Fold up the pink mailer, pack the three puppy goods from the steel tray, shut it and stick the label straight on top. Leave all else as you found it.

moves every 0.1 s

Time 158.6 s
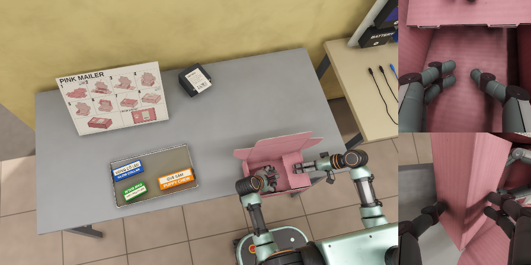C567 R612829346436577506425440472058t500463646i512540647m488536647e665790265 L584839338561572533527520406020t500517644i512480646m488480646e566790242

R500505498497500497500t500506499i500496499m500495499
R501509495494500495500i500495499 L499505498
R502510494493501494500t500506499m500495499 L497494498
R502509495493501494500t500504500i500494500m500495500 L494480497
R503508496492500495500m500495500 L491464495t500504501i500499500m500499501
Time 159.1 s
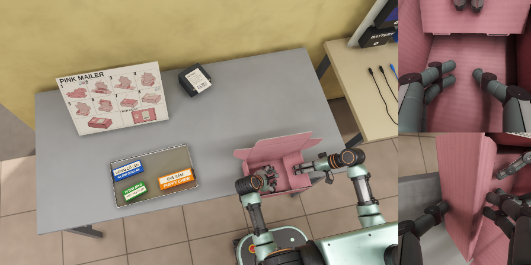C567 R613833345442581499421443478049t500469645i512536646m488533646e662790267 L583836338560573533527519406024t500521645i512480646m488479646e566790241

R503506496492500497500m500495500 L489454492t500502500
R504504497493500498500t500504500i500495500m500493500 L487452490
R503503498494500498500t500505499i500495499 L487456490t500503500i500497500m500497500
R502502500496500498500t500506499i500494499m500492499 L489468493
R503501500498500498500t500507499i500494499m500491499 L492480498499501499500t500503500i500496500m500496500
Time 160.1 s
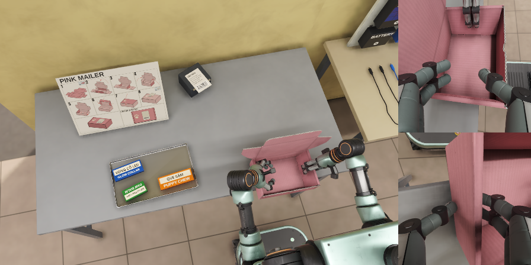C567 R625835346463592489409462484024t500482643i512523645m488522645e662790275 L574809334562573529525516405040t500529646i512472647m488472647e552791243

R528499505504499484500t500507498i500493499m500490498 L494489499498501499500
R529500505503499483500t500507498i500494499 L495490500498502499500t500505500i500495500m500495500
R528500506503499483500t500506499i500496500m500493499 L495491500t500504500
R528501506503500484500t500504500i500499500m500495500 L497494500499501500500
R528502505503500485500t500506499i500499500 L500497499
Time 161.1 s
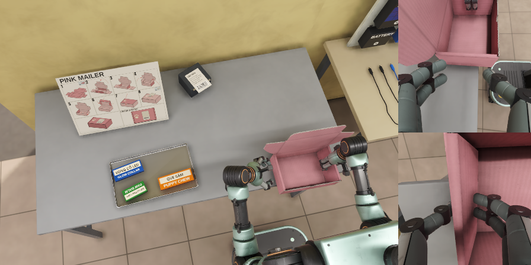C567 R646835351500600497402499481019t500483644i512519644m488519645e661790276 L571804334563574525523513404052t500535646i512466647m488466647e546790247

R505501500t500519492i500489497
Rt500519491i500488496m500484495
R502502499500500501500
R502502499498500506500t500520490i500487496m500483495
R502501499497500512500t500521490i500487496
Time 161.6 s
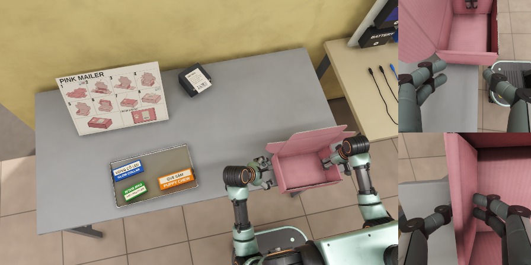C567 R647835351497600496402496481018t500483644i512518644m488518645e665790276 L571804334563573525523513404052t500535646i512466647m488466647e546790247

R503501499497500516500
R503501499497501517500t500522489i500485494m500481493
R502501499496501517500t500522489i500482493m500479492
R501500499496500517500
R501500499496500518500t500520491i500481492m500477491
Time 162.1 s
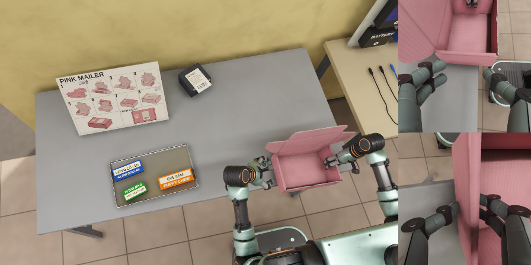C567 R648835351469595491407468483014t500487642i512519646m488518646e685789280 L571804334563574525523513404052t500535646i512466647m488466647e546790247

R502499499497501517500t500516493i500482493m500480492
R502498499498501511500 L500499499
hold
Rt500507498i500490496m500488495
hold
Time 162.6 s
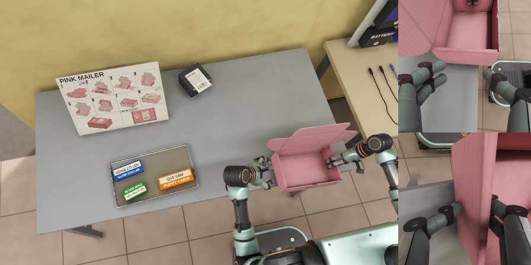C567 R648835351455588488413453485009t500490642i512516645m488515646e694787281 L571804334563574525523513404052t500535646i512466647m488466647e546790247

hold
Rt500511496i500488495m500486494
L501499499
R500499498
hold
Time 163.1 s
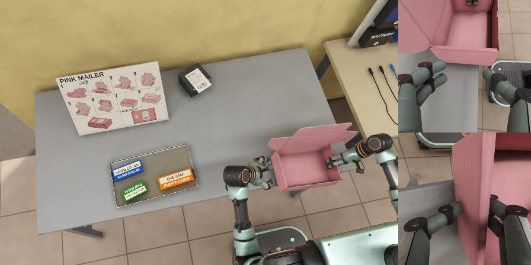C567 R648835351455588488413453485009t500490642i512516645m488515646e694787280 L571804334563574525523513404052t500535646i512466647m488466647e547790247

L500499499
hold
hold
Rt500509497i500487495m500486495
hold
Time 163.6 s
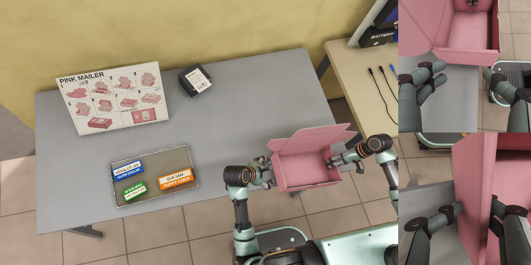C567 R648835351455588488413453485008t500490643i512515645m488514646e694787280 L571804334563574525523513404052t500535646i512466647m488466647e547790247

R500501499500500499500
R500504499501500496500t500511496i500488495m500486495
R500506499501500496500
R501509499t500511496i500486494m500485494
R502512499500500499500t500512495i500483492m500482492
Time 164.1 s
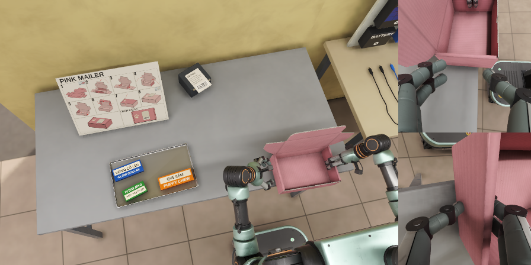C567 R648836351458590489411457484005t500492642i512515645m488514646e691788280 L571804334563573525523513404052t500535646i512466647m488466647e547790247

R502515499t500517491i500484494m500481492
R502515499t500517491i500483493m500480491
R501513499t500514492
Rt500511495
hold
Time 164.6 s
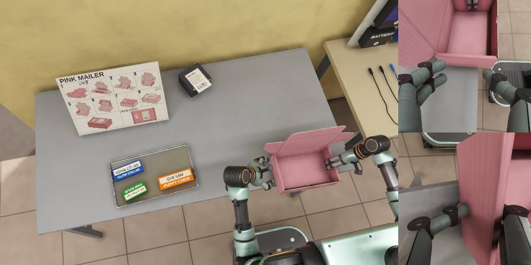C567 R649838351458590490411457484002t500498638i512517645m488516647e691788280 L571804334563574525523513404052t500535646i512466647m488466647e547790247

hold
R500503498 L487493506500500497500t500503500i500497500m500497500
R499499499 L473487512501499495500t500504500i500496500m500496500
R494499502499500497500 L464484514501499494500t500504500i500495500m500495500
R489499506500499496500 L465484513501499493500t500503500
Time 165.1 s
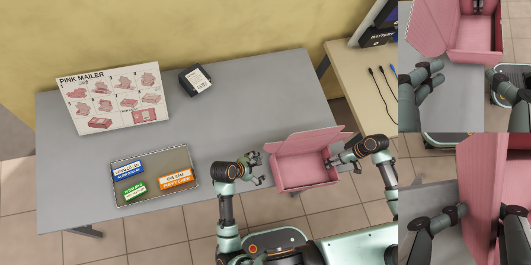C567 R648837352460591489410459484002t500497639i512517646m488516647e690788280 L561799339568569526525512404059t500539646i512462647m488462647e531787249

R486499510501499495500 L465483512502499493500t500504500i500496500m500496500
R484499512502499494500t500512494 L468484511502499494500
R483500513502499494500 L480490506
R482500514501499494500 L493496502
R482500514501499494500
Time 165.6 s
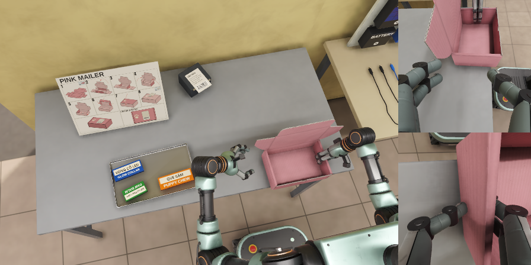C567 R639837359470595490407468481003t500496639i512516646m488516647e676789286 L550794343572564528526512404065t500542646i512459647m488459647e516780251

R483500513501499494500t500511494i500485494m500481492
R485500511501499494500t500514492i500483493m500479491
R488501509501500495500
R493505505
R499510501501500499500
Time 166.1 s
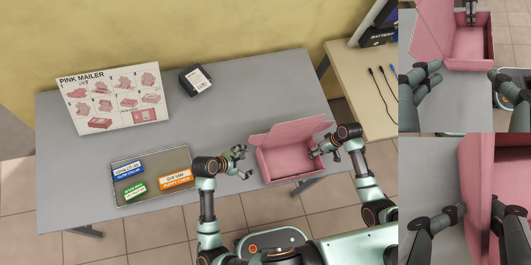C567 R633837363477597491405476480002t500496639i512516645m488516647e664788291 L550794342572564528526512404065t500542646i512459647m488459647e516780251

hold
Rt500512494i500482493m500478491
hold
hold
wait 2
L501500502
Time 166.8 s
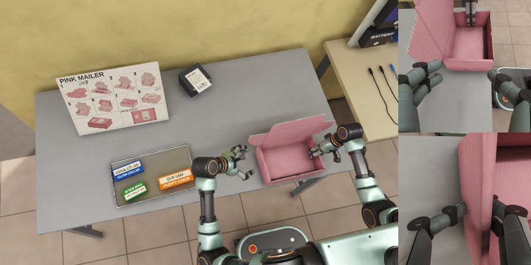C567 R633837363477597492405475479002t500497639i512516645m488516647e664788291 L550794342572564528526512404065t500542646i512459647m488459647e516780251

hold
L502500502
hold
L501500501
hold
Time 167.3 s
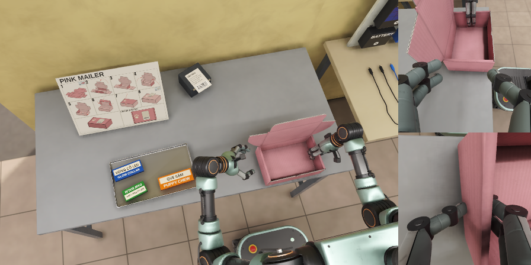C567 R633837363477597492405475479002t500497639i512516645m488516647e664788291 L550794343572564528526512404065t500542646i512459647m488459647e517780251

L498493507503503499500t500499500
L495481518509507497500
L493473526514509496500t500497500i500502500m500502500
L492473527516510496500t500499500i500501500m500501500
L493476525515510496500t500498500i500502500m500502500
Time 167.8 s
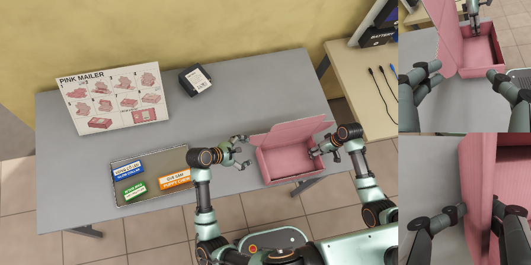C567 R633837363477597492405475479002t500497639i512516645m488516647e664788291 L548785351578555529516527405063t500540646i512460647m488460647e515778260

L494477524515511496500t500499500i500501500m500501500
L495480522516511496500t500497500i500502500m500502500
L495482521516510496500t500499500i500501500m500501500
L496485519515510496500t500498500i500502500m500502500
L497486517515510496500t500501500i500501500m500501500
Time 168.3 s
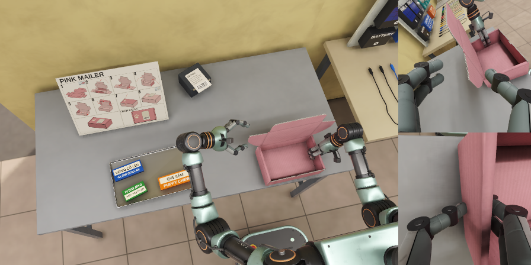C567 R633837363477597492405475479002t500496639i512516645m488516647e664788291 L545774362587541526501552415060t500538646i512462647m488462647e515773274

L499488515514510496500t500499500i500501500
L501491514514509496500i500501500
L514498513510507497500
L533508513505503499500
L549515513
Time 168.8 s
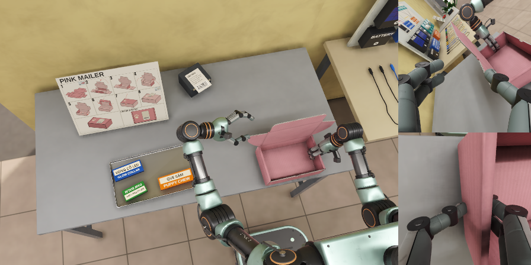C567 R633837363477597492405475479002t500496639i512516645m488516646e664788291 L550772369593530521494568427058t500538646i512463647m488462647e521771284

L555517513
L552516512
L548516512
L539513509502500501500
L525508504507501502500
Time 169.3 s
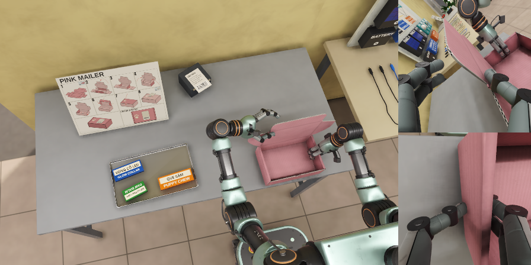C567 R633837363476597492405475479002t500497639i512516645m488516647e664788291 L575780375593531521494569428058t500538646i512463647m488462647e540777287

L512503500512501503500
L504500498516501504500
L501500497518501504500
L501500497518501504500
L501500497518501504500t500501500
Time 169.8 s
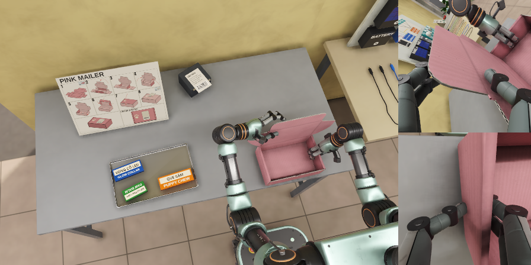C567 R633837363476597492405475479002t500497639i512516645m488516647e664788291 L579781374591530528487586450058t500538646i512463647m488462647e543780282

L501499497519501505500
L501500496519501505500
L501500496518501505500
L501501496518500505500
L501502495518498506500
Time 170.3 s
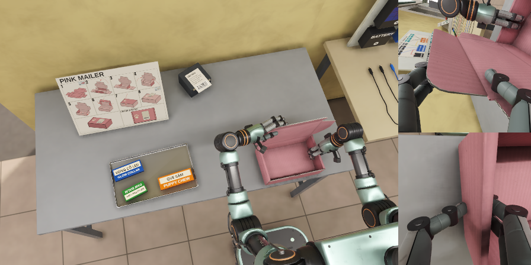C567 R633837363476597492405475479002t500497639i512516645m488516646e664788291 L579781372589527536479596480059t500538646i512462647m488462647e544784276

R501509499 L501503494519496506500
L501503494519496506500
L500504495519496507500i500502500
L500505495519496508500
L500506495518495509500
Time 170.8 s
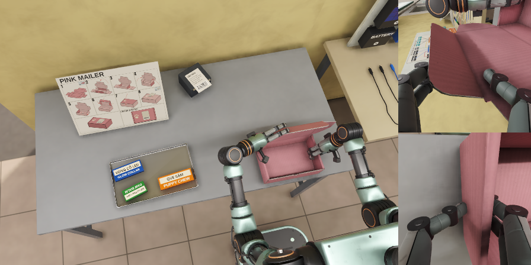C567 R633837364476597492405475479002t500497639i512516645m488515646e664788291 L580782368584522550470595509057t500536645i512462647m488462647e547788264

L500507495518495509500t500503500
L500509495518496510500
L500511495517497511500t500505500i500503500
L500514495515498511500
L500518496513498510500t500507500i500504499
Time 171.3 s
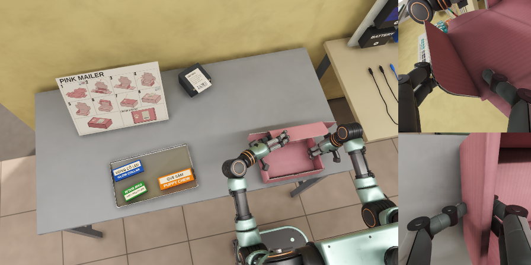C567 R633837364476597492405475479002t500496639i512516645m488515646e664788291 L579786365577518562454582533056t500535645i512461647m488462647e551790253

L501517498510499508500
L501511500t500507500
L501505501501500502500t500506501i500506500
Lt500507501
hold
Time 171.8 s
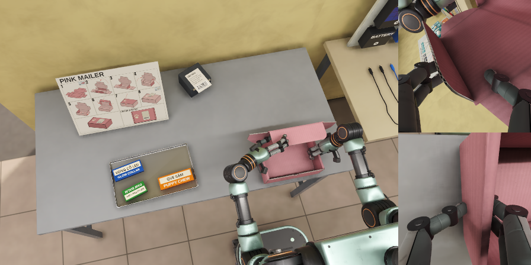C567 R633837364476597492405475479002t500496639i512516645m488515646e664788291 L579790364575518564448576540058t500537645i512462647m488462647e552791250

L500511502498500499500t500507501
L501525502495500497500t500507501i500504499
L501532502491501494500t500508501i500503499m500499500
L502529504487503491500
L501524506485503489500t500507501i500504500
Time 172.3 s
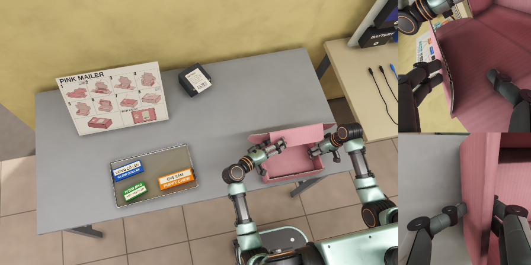C567 R633837364476597492405475479002t500496639i512516645m488515646e664788291 L579799364577518561455584531066t500543646i512461646m488459647e551790252

L502520506484503490500t500503500i500503500
L502518506483502490500t500492499i500505500m500509499
L502516506483501490500t500481497i500510499m500518498
L501513505486500492500t500473494i500517497m500526496
Lt500502500i500495500m500505500
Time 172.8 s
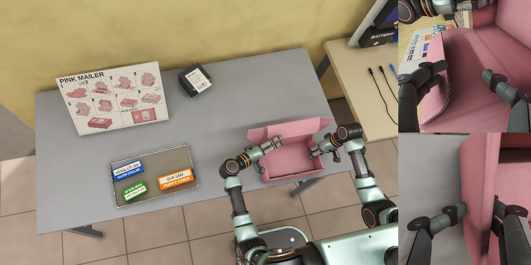C567 R633837364476597492405475479002t500497639i512516645m488515646e664788291 L580807367582519554472596509046t500530644i512471645m488462646e549789258

L500503502
Li500487502m500494501
Lm500496501
hold
Li500499500
